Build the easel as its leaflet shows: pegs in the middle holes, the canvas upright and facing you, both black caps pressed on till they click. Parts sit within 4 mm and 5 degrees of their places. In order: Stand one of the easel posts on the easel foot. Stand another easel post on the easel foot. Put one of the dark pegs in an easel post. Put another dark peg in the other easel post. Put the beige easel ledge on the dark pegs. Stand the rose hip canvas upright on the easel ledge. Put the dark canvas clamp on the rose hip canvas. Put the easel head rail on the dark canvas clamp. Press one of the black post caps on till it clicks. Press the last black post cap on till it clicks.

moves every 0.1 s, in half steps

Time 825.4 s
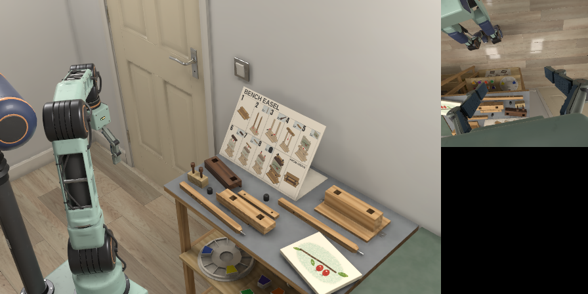C536 R398746594500600500420500560138e409659509

hold
R500494500
R500482500e500482500
R500464500e500464500
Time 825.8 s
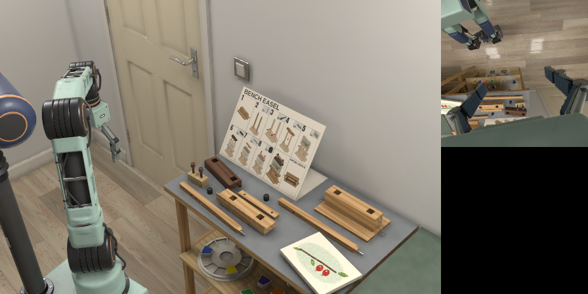C536 R398743594500600500420500560138e409658509

R500454500e500456500
R500450500e501458498
R500456500e500460500
R500460500e500460500
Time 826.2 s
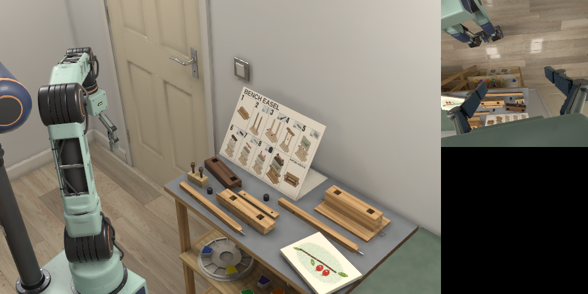C536 R398733594500600500420500560138e409649509

R500466500e499460502
R500478500e499464502
hold
hold
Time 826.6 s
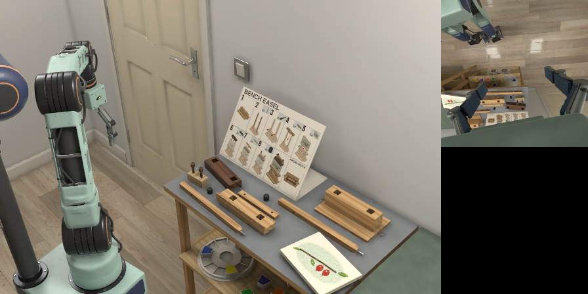C536 R398729594500600500420500560138e409641509

hold
hold
hold
B502501499
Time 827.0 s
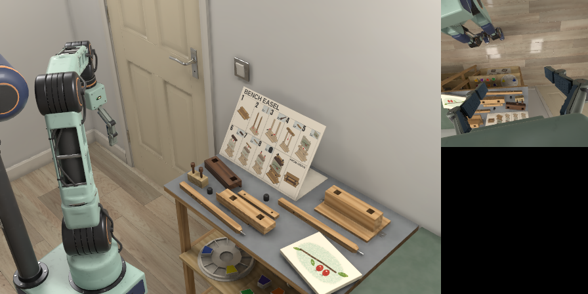C536 R398729594500600500420500560138e409642509

B509504496
B520508492
B532513488
B542517484
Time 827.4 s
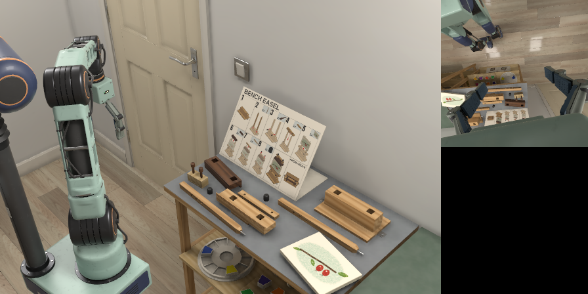C536 R404729605500600500422500562138e412642517

B549520480
B555522478
B557522477
B559523477
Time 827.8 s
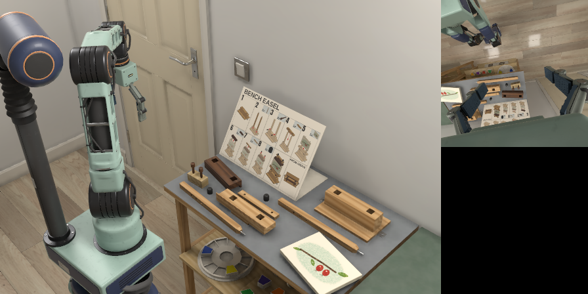C536 R420729631500600500426500567138e421642542

B557523478
B554522478
B549519480
B541516483
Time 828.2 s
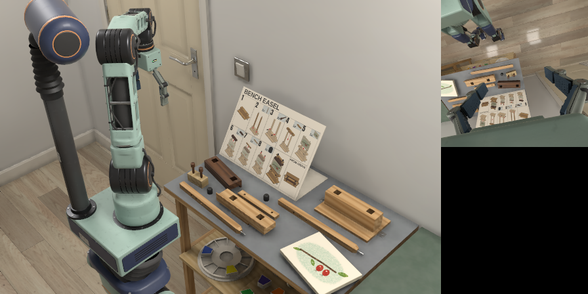C536 R436729653500600500430500572138e432642565

B532513487
B522509491
B510504496
hold
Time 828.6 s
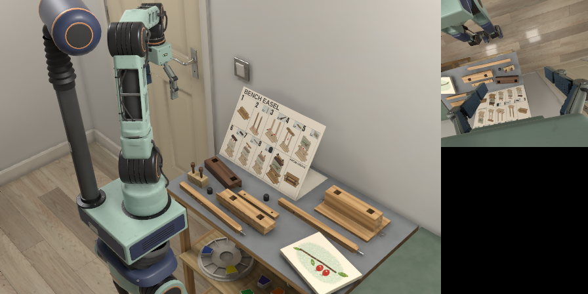C536 R442729661500600500432500573138e437642575

hold
hold
hold
hold
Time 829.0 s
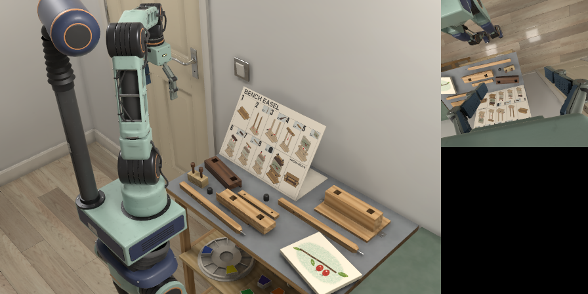C536 R441729660500600500432500573138e437642575

hold
R528516487504492501460
R555534474510482499460
R574544465513478499460
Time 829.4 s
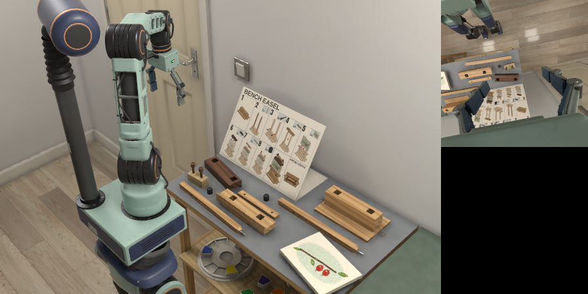C536 R449734657500600505426497567123e437641571

R580550462514474500460
R586554461516474498460
R584550460514474497460
R585552458514472497460
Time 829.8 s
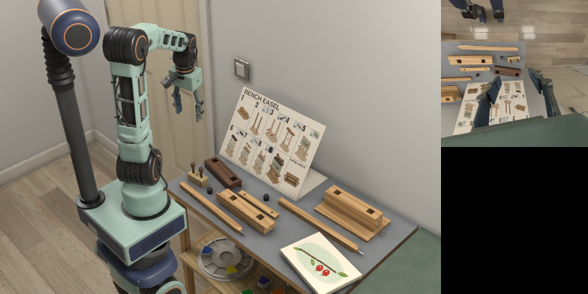C536 R467745648498599516414491550065e438640564

R586552461516474498500
R586552461516474498500
R585552458514472497500
R584552460514472497500
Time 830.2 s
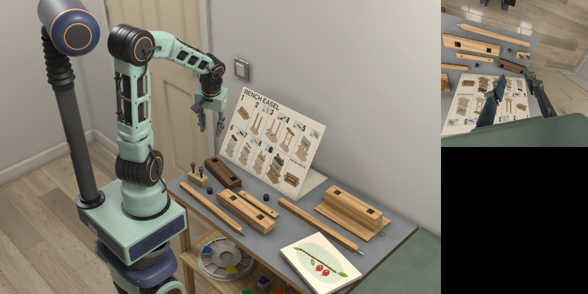C536 R486757639494596526406486530047e441641566

R583552461514474497500
R584554460514472497500
R583552461514472497500
R584552460514472497500
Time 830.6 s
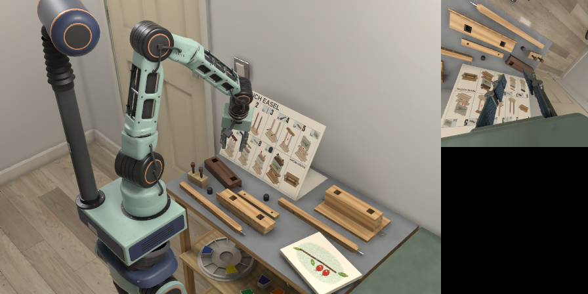C536 R504769631488593535402484508047e453644577

R584552460514472497500
R581552460514474497500e592542539
R580552459514474497500e596548530
R581554460514474497500e602556517
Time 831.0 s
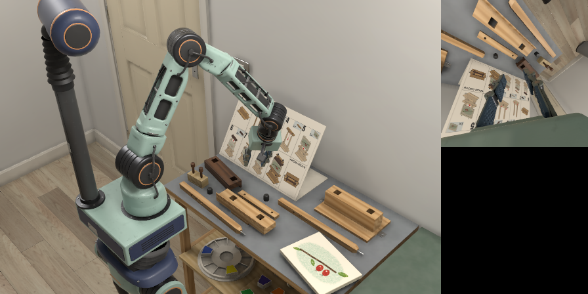C536 R523780622481589542402485486047e474653585

R581552460514474497500e603564504
R581552460514474497500e600570494
R581552460516474498500e598578486
R581552460516474498500e591584479
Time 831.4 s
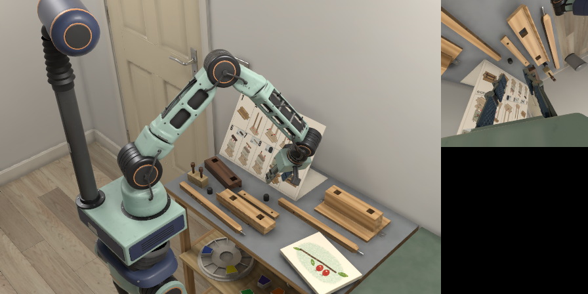C536 R541792613471584547407488465047e497669585

R581552460514474497500e585590473
R581554460514474497500e580598466
R581554460516474498500e574608460
R579552461516476498500e568618456
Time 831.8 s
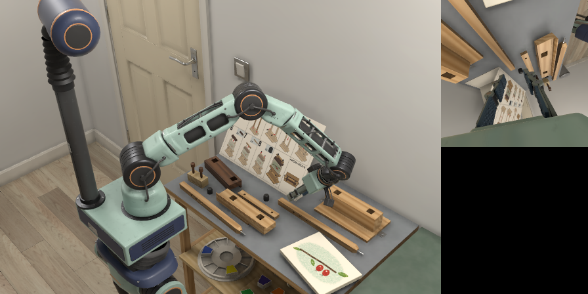C536 R557802605463579549415493447047e515692578

R578550463514478497500e556626458
R565546471512480496500e541620460
R548542482509484497500
R524532497506492499500
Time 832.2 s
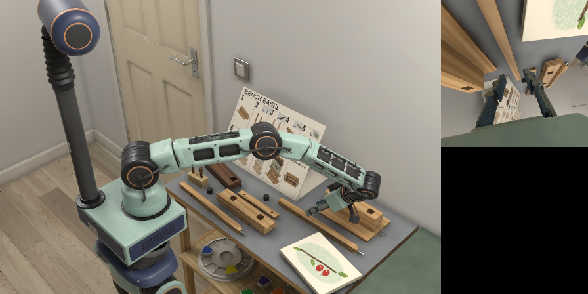C536 R572813598455575549426499433047e525720568

R504524505503498499500
R497514508
R498508506
R499504504
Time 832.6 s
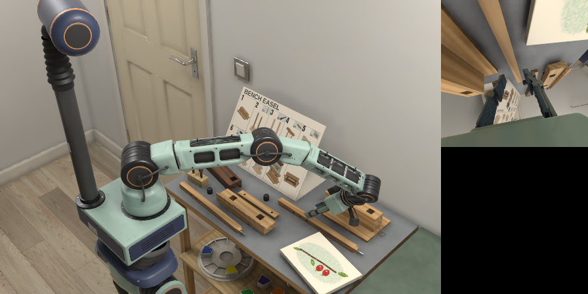C536 R572816600455574550426500433047e525724568

hold
hold
hold
R486512510
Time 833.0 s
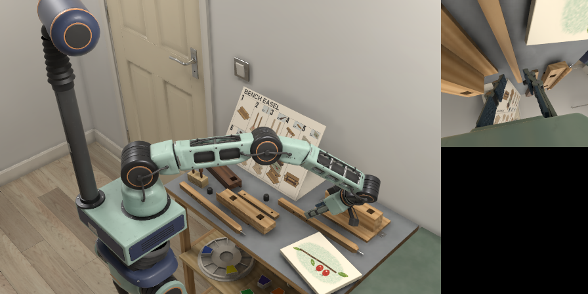C536 R571817600455574550426500433047e525724568

R474526521499500497500
R472534527
R477534523
R480532520
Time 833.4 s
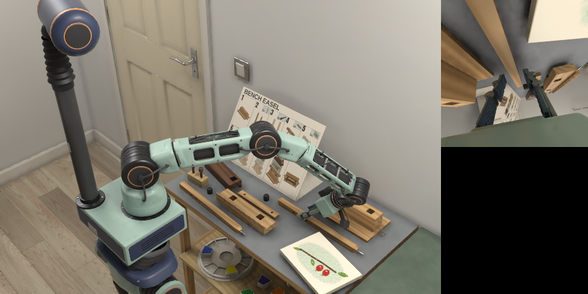C536 R565824605456575550426501433047e525721572

R486524517
R489516512
R496510507
hold
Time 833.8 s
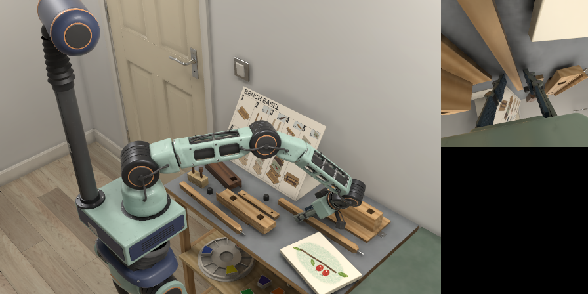C536 R564827608456575549426501433047e524722574

hold
R498500499
hold
R500500500
hold
R500500500500500500460
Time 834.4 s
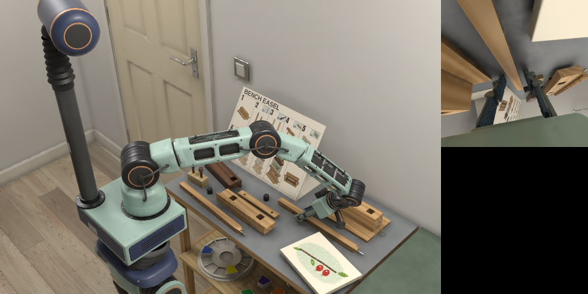C536 R564827608456575549426501433047e524722574

R500500500500500500460
R500500500500500500460
R500500500500500500465
hold
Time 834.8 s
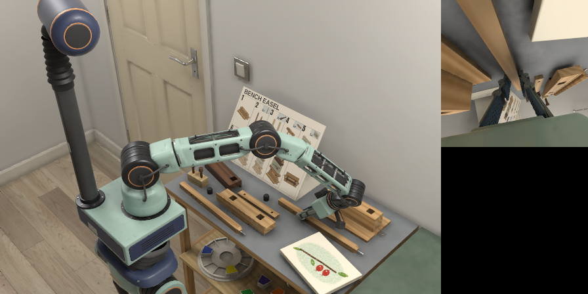C536 R564827608456575549426501433022e524722574

hold
R500496500
R500472500
R504444501
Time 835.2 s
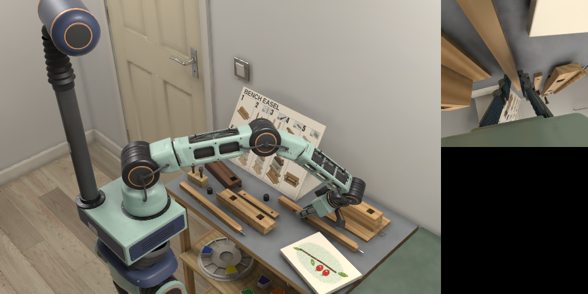C536 R564823608456575550426501433021e524720574

R514424500493500493500
R525422502486500488500e479430532
R540428505478498483500e476440539
R552436505474498478500e475448541
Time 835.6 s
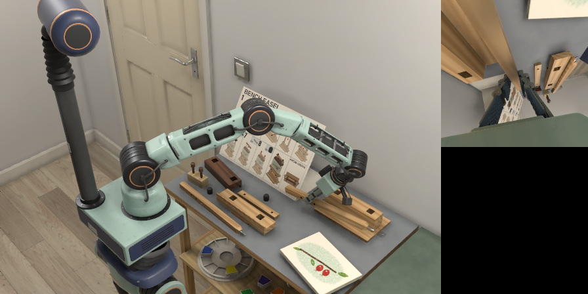C536 R571807608465585540426501433021e520706579

R555440503473500475500
R554442502473500475500
R555442503472500474500
R553446504473500475500
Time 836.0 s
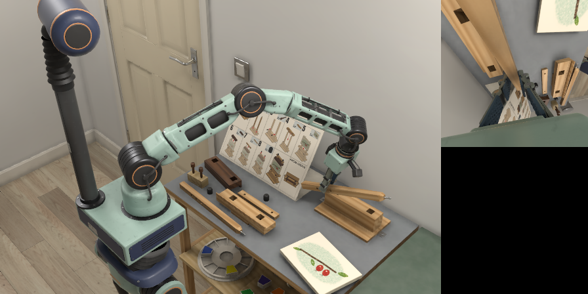C536 R583794609482596521426501433021e514697587

R551450503473500475500
R552454498472500474500
R545460497471500476500
R545464497472500474500
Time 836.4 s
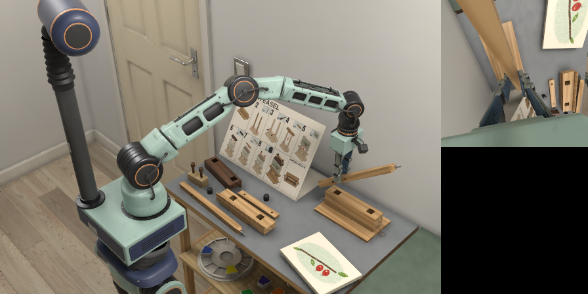C536 R593785608500600500426500433021e509694596

R540472493473500475500
R540476490473500475500
R538482489473500475500e476512547
R537488488472500474500
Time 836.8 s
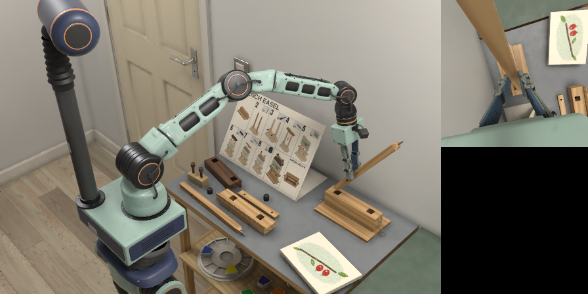C536 R602780606519596480426501433021e505695604

R533496486472500474500
R533500483472498474500
R531502482472498474500
R528502483472500474500
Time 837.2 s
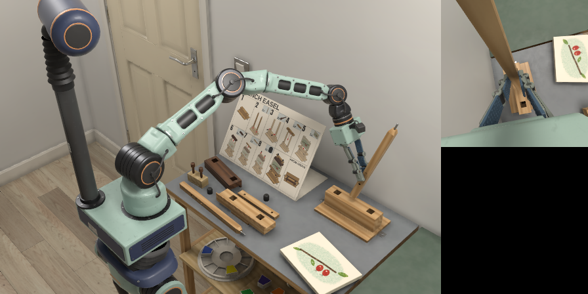C536 R609780602536585461426501432021e500700614

R525504483472500477500
R524504485476500479500
R520502487481500482500
R514500490486500486500
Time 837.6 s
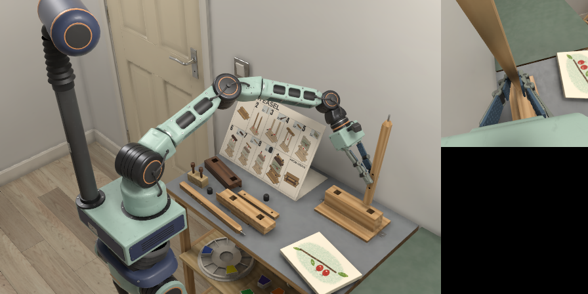C536 R614780599548571448426500432021e497709621

R509500494491500492500
R505502496496500495500
R504500498497500498500
R501500498497500498500
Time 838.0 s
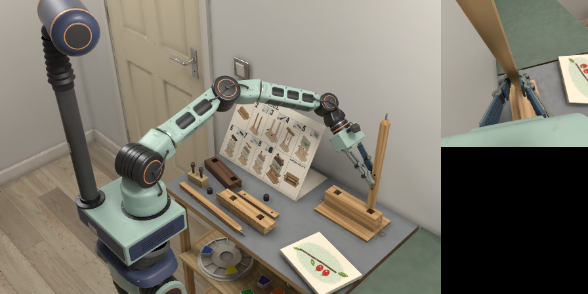C536 R616780598550567445426500432021e496712623

R501500498
hold
hold
hold
R498512496
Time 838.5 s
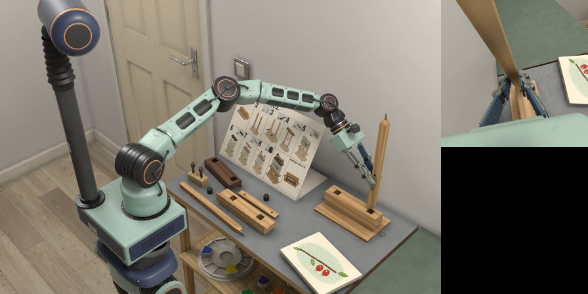C536 R616781598551566445426500433021e496712623

R497524493498500499500
R499526494
R498520499
R498520499
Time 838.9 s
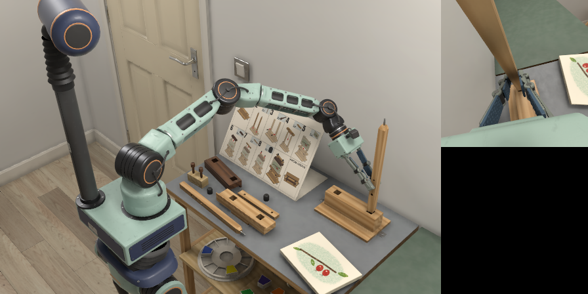C536 R615786597551566444426500433021e496715624

R500524500
R500536500
R500546500
R500548500e506536502
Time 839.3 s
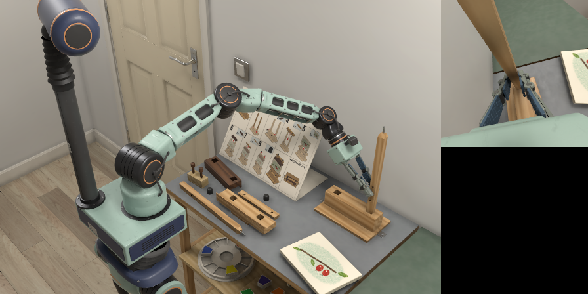C536 R615793597551566444426500433021e497720624

R500542500e506534502
R500532500500500500500e503524499
R500520500e504512498
R498510499e503504499
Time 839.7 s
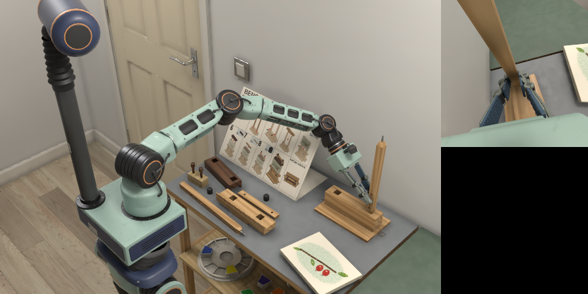C536 R615801597551566444426500433021e498725623

R498504499e499502502
hold
hold
R500504500501500503516
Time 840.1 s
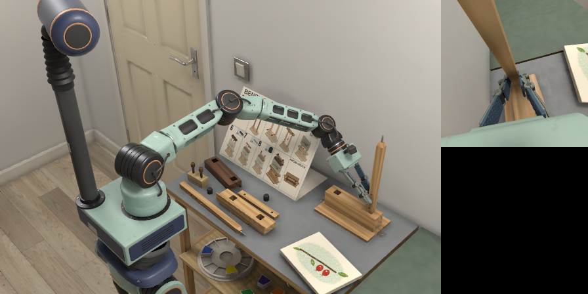C536 R615801597551565444426500433021e498725624

hold
R500502500500500500500
R498500499
R496496502
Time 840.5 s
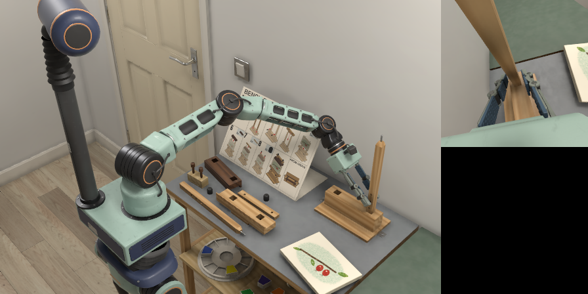C536 R615801597551566444426500433038e498725624

R487480516
R472464532
R453458538503500502500
R440464532506502506500
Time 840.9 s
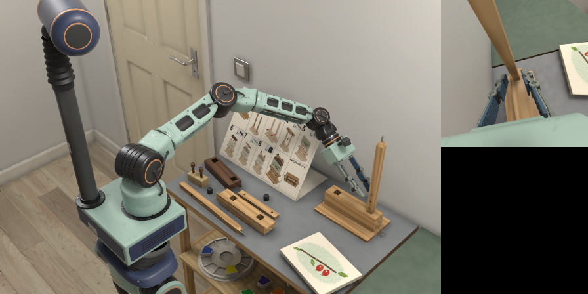C536 R609795603551567445426500432038e492718628

R423482519511502512500
R406504508519502518500e452418511
R397514499523502520500
R400516496523502520500
